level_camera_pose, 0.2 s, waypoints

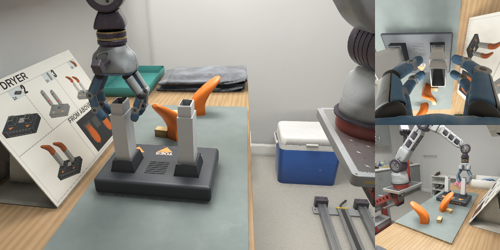R -160 280 685, -1 100 -1, -98 -1 17, 56, tips 18 -36 146, 18 36 146, -18 35 146, -18 -35 146. Base. Camera 473, -2 42 91, 100 4 0
R460570421499600499402499517056t500500500i500500500m500500500r500500500 B500500500

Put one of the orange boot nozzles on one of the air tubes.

R462559424499600499400499505066t500496500i500504500m500505500r500496500
